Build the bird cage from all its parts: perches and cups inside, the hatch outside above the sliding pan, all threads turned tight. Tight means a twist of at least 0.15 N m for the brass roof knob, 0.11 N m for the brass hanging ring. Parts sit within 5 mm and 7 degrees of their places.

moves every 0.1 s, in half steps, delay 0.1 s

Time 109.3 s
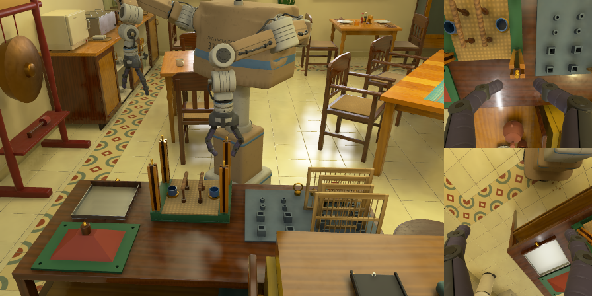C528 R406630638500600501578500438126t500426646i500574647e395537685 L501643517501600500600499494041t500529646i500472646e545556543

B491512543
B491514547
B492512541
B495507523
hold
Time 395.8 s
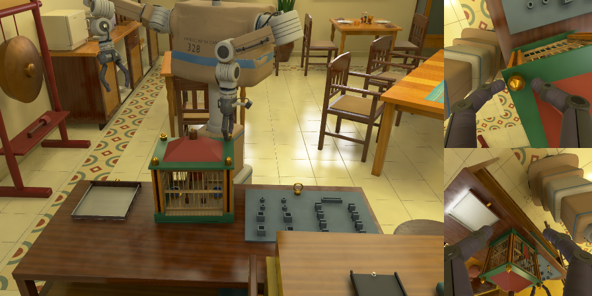C528 R391623624518597483569500572069t500457646i500542647e363543687 L505648562501600500474501403035t500526646i500475646e550553551

L507464500500472500500
L516464499500466500500e518476505
L532476494500462500500
L545492488500462500500
L553498486500462500500
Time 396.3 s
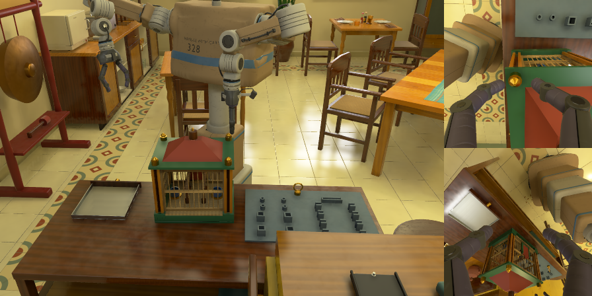C528 R391623624518597483569500572069t500457646i500542647e363543687 L509641561500600500504500400036t500526646i500474646e555548552

L554498488500462500500
L551500487499462498500
L551502487499462498500
L551506487500460500500
L549510488500460500500
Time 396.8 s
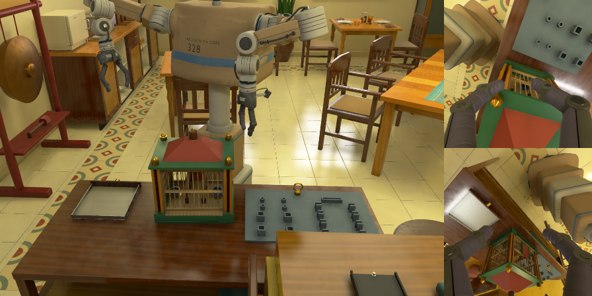C528 R391623624518597483569500572069t500457646i500542647e363543687 L522642556501600500540500408036t500526646i500474646e569550553

L546516490500462500500
L546520490499462498500
L546522490499462498500e536514508
L546522490500462500500e538514512
L544522491500462500500
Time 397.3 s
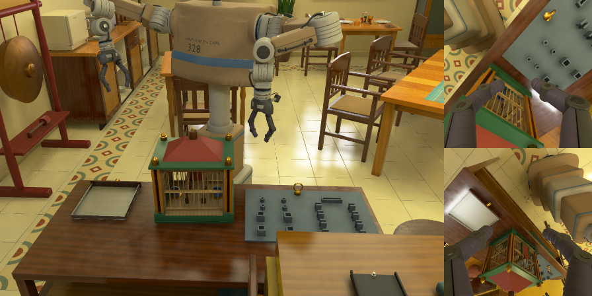C528 R391623624518597483569500572069t500457646i500542647e363543687 L535647553501600500570500428036t500526646i500474646e581555555

L546524490500460500500
L544524491497462499500
L544524491497462499500
L544522491500462500500
L545522488500462500500
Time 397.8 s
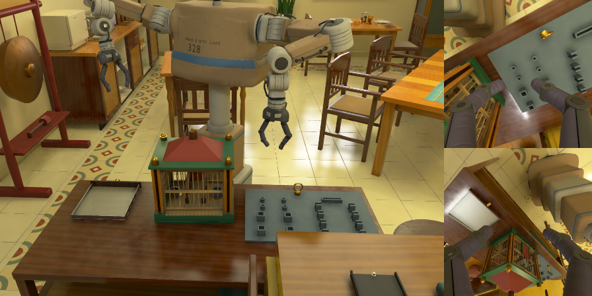C528 R391622624518597483569500572069t500457646i500542647e363543687 L547654550500600500591500458036t500526646i500474646e592560559

L544524491499462498500
L544524491499460498500
L543522489498462501500
L542524492498462501500
L538526497500462500500
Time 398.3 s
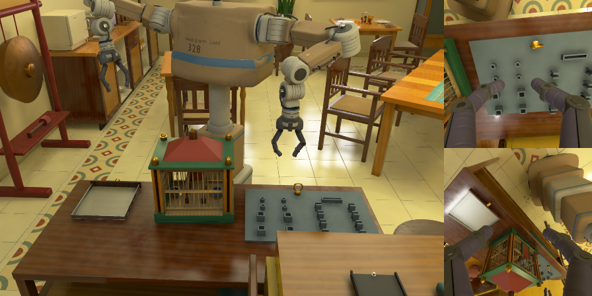C528 R391623624518597483569500572069t500457646i500542647e363543687 L558661547500600500600500493036t500526646i500474646e600565564

L533530503500460500500
L524532508499460498500
Re500500496 L517536515497462499500e507524507
L511538521498462501500
L510540527500462500500
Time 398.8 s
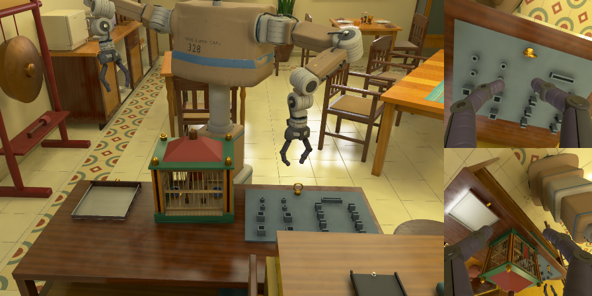C528 R391622624518597483569500572069t500457646i500542647e363543687 L565671549501600500595499530036t500526646i500474646e604570568

L507542526500462500500
L508544524498462501500
L513542518498462501500
L516542511498462501500
L519542507500462500500
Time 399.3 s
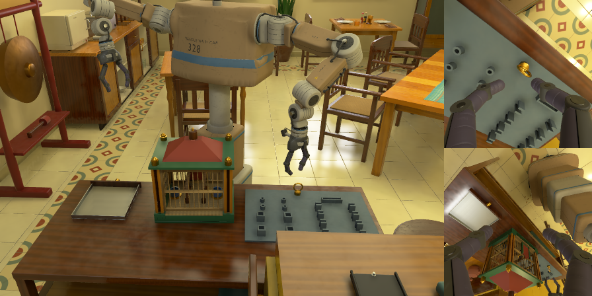C528 R391622624518597483569500572069t500457646i500542647e363543687 L568683554500600500579499561036t500526646i500474646e605575568

L518540503500464500500
L515532502498472501500
L511520503498480501500
L506508501
hold
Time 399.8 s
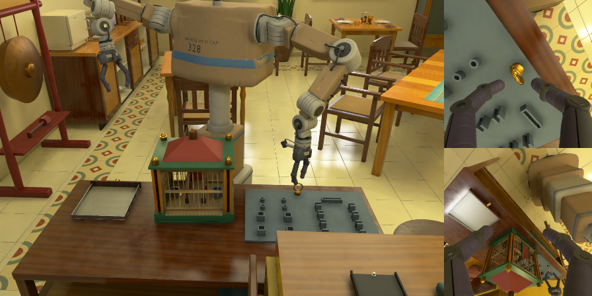C528 R391622624518597483569500572069t500457646i500542647e363543687 L572692554500600500560500580036t500526646i500474646e604579568

L501498502499500498500
hold
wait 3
L498496504
L497496502
hold
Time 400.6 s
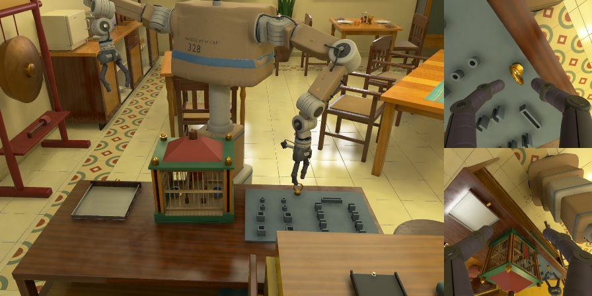C528 R391622624518597483569500572069t500457646i500542647e363543687 L572693554501600500560500580036t500526646i500474646e603580568

hold
hold
L499518503501498502500
L499538503
L501546502
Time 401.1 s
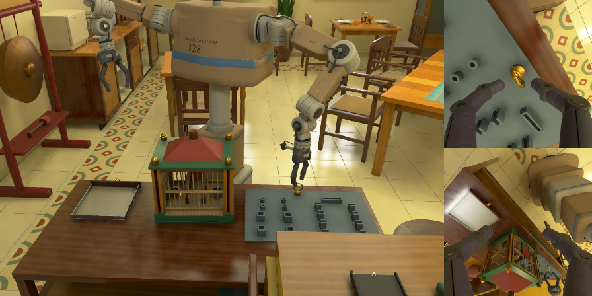C528 R391622624518597483569500572069t500457646i500542647e363543687 L572696554500600501559499581036t500526646i500474646e603580568

L501540502498500501500
L502536503
L500530504
L499516503
hold
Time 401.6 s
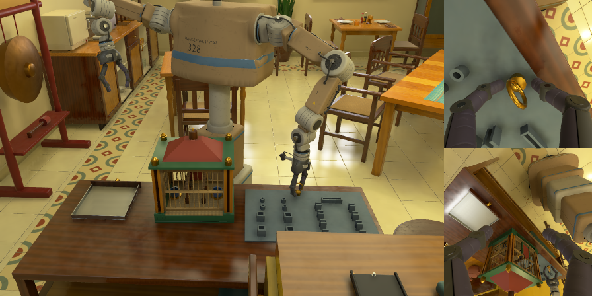C528 R391622624518597483569500572069t500457646i500542647e363543687 L571706554500600500559500581036t500526646i500474646e598587566

hold
L501498502t500495500i500504500
hold
Lt500495500i500504500
Lt500495500i500504500
Lt500495500i500504500
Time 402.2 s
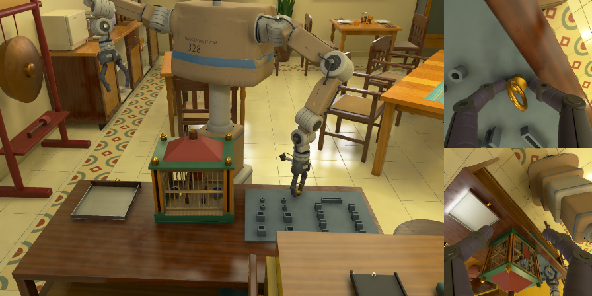C528 R391622624518597483569500572069t500457646i500542647e363543687 L572706554500600500559500581026t500521646i500478646e597588565

Lt500495500i500504500
Lt500499500i500501500
Lt500495498i500508498
Lt500490496i500515495
Lt500487494i500519492
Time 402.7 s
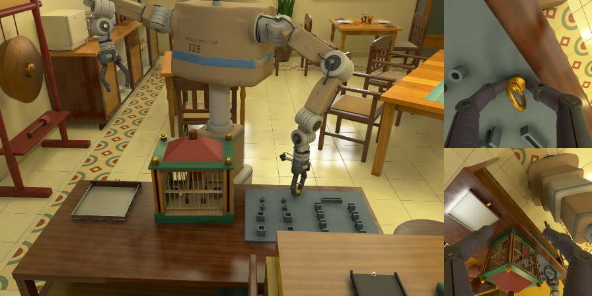C528 R391623624518597483569500572069t500457646i500542647e363543687 L572706554500600500559500581020t500517646i500480647e597588565

Lt500488495
Lt500487495i500519492
Li500519493
hold
hold
L499470503
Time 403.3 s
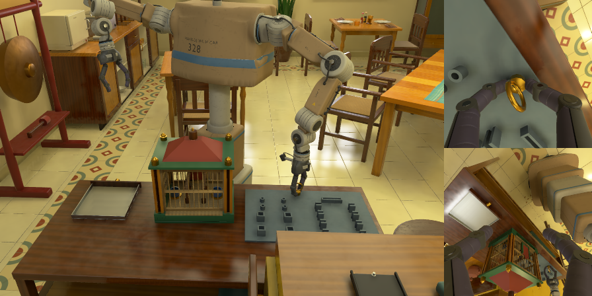C528 R391622624518597483569500572069t500457646i500542647e363543687 L572706554500600500559500581018t500516645i500482646e597588565

L499440503
L497416502
L490402499
L469404496
L446410494502498499500e487468482
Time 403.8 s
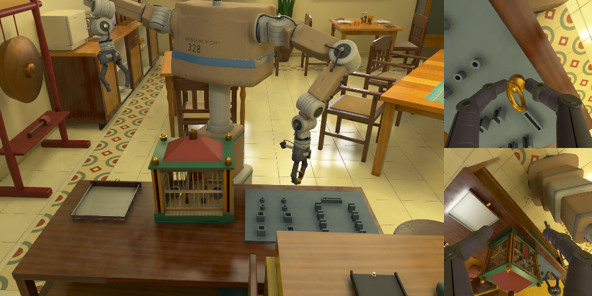C528 R391622624518597483569500572069t500457646i500542647e363543687 L571690554500600499559501581018t500516645i500481646e605579569

L433416490
L428418486
L426420487
L427420489
L425420490
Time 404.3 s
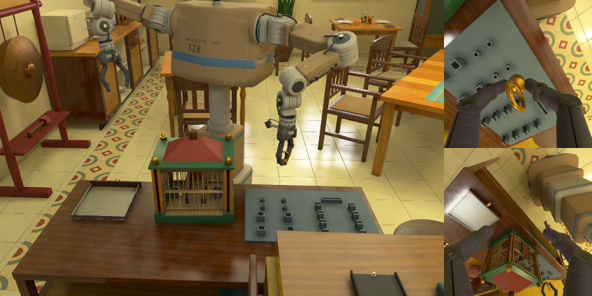C528 R391623624518597483569500572069t500457646i500542647e363543687 L554668550500600500558500581018t500516645i500481646e598572563

L425422490500498500500e433448464
L427422489e429432469
L428422486e431428477
L426426487e424434484
L423430490e418436490
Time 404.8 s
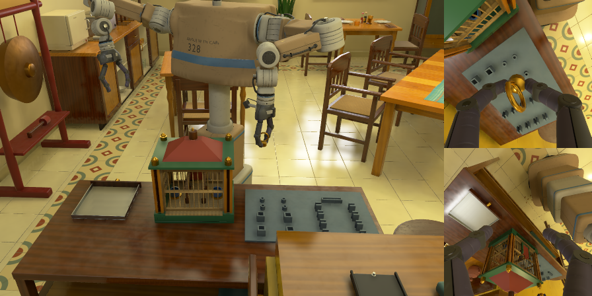C528 R391623624518597483569500572069t500457646i500542647e363543687 L533647546500600500558500582018t500516645i500481646e582557555

L415434489500498500500e414440495
L410440488e413454498
L408446489e408468501
L408454489e409476505
L404462490e401478512
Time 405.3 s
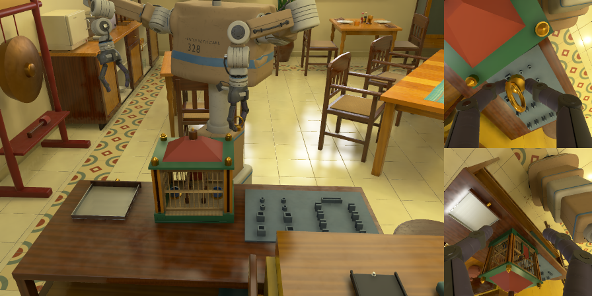C528 R391623624518597483569500572069t500457646i500542647e363543687 L510631543501600500557500582018t500516645i500481646e559543554

L402470491501498502500e395478521
L405484491e394490527
L408496489
L431506491498500501500
L454508494
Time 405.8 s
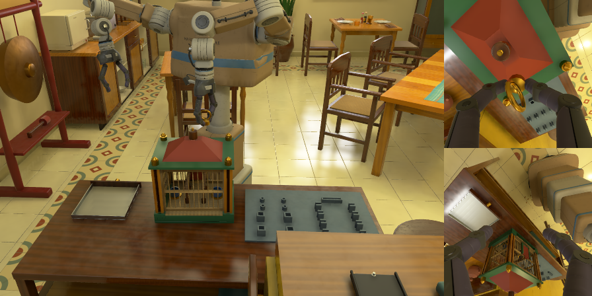C528 R391623624518597483569500572069t500457646i500542647e363543687 L483625540501600501556499583018t500516645i500481646e532539559

L480506498
hold
hold
hold
hold
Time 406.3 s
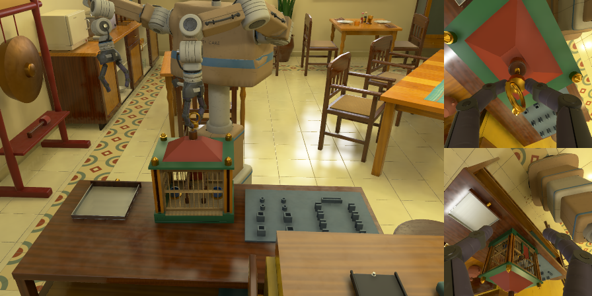C528 R391623624518597483569500572069t500457646i500542647e363543687 L477626539500600500556499583018t500516645i500481646e525542561

hold
L506498501
L507498500
L507498500
hold
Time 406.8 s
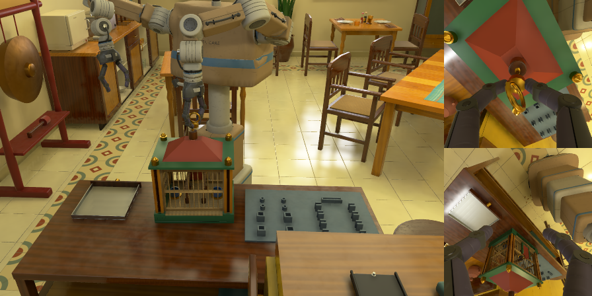C528 R391623624518597483569500572069t500457646i500542647e363543687 L477626538500600500556500583018t500516645i500481646e525542561

hold
hold
L502498503
L500500507
L498500508
L496500509
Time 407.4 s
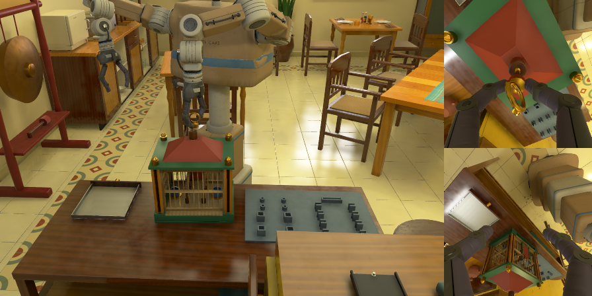C528 R391623624518597483569500572069t500457646i500542647e363543687 L476627539500600500556500583018t500516645i500481646e525542561

L496502509
L498502508
L500504507
L502506503
L504508502
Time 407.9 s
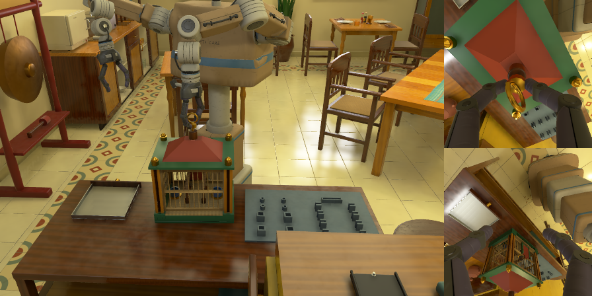C528 R391623624518597483569500572069t500457646i500542647e363543687 L475628540500600500556500583018t500516645i500481646e524543562

L504508502
L504508502
L504508502
hold
L504496502
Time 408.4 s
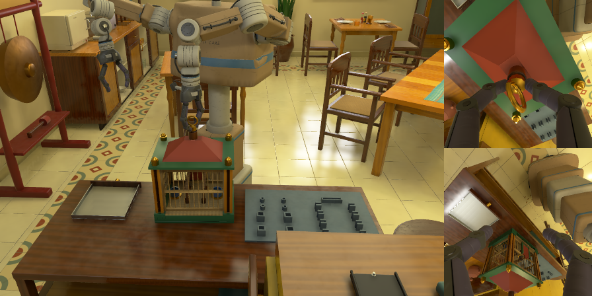C528 R391623624518597483569500572069t500457646i500542647e363543687 L474630540500600500556500583018t500516645i500482646e523544561

hold
hold
hold
hold
hold
L506498501500522500500t500489496
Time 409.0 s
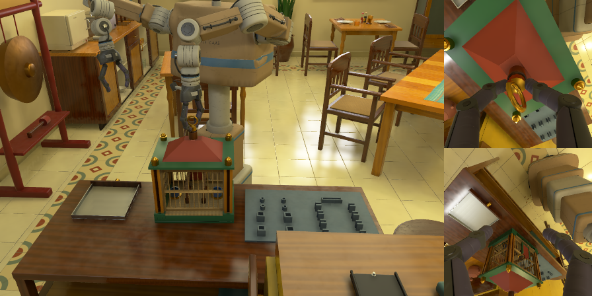C528 R391623624518597483569500572069t500457646i500542647e363543687 L474630540500600500556500583018t500516646i500482646e523544561

L506498501500548500500
L506498501500576500500i500517493
L507498503500598500500t500489496
L507498503500608500500
L506498501500612500500t500490496
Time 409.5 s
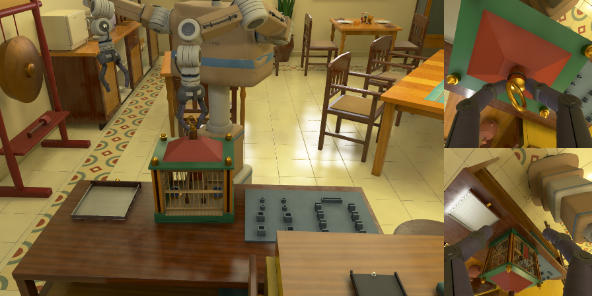C528 R391623624518597483569500572069t500457646i500542647e363543687 L474630540500600500594500534018t500516646i500481646e523542562

L506498501500610500500e493500504
L506498501500610500500e494508499
L506498501502610499500
L506498501502612499500e492504503
L507498503500608500500
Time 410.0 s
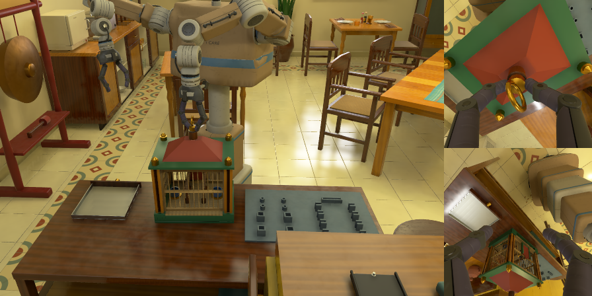C528 R391623624518597483569500572069t500457646i500542647e363543687 L474630540501600500577500436018t500516646i500481646e523540563

L507498503500608500500e496506500
L507498503500608500500e494512499
L506498501500610500500e494510499
L507498503500612500500i500516494
L507498503500612500500e490502504
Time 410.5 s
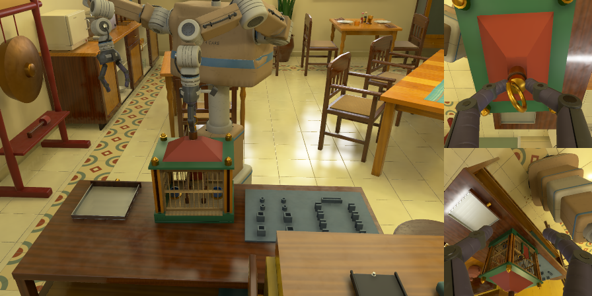C528 R391623624518597483569500572069t500457646i500542647e363543687 L474630540500600500487500401018t500516646i500482646e523541563

L507498503500610500500e491510501
L506498501500608500500e493510500
L506498501500610500500
L506498501500610500500e490502504
L507498503500612500500e493508500
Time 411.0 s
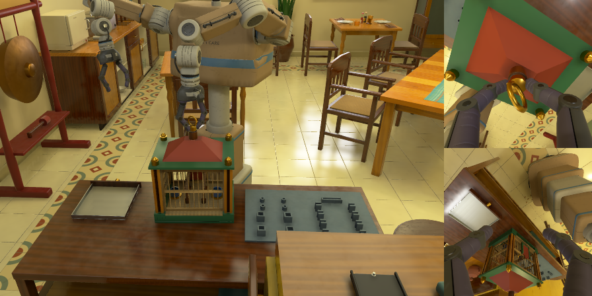C528 R391623624518597483569500572069t500457646i500542647e363543687 L474630540500600500409500459018t500517646i500482646e523540563

L506498501500610500500e493508500
L506498501500610500500
L507498503500608500500e490502504
L507498503500610500500e494508499
L506498501500606500500t500492497i500511496
